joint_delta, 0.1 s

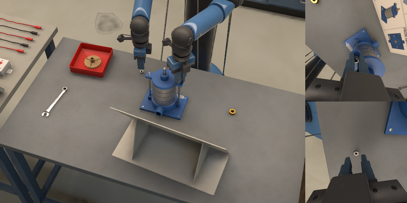R joints -13 -9 91 0 -82 -90, 363 -152 62, 0 0 -100, 97 23 0, 26. L joints -20 15 86 0 -101 65, 500 61 189, 0 0 -100, 71 -70 0, 12. Torso joints 845. Base. Camera 1539 325 1426, -57 -21 -79, -32 95 -1

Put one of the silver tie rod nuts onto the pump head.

R500501499500500501500 L500499500497505225488 B500500500
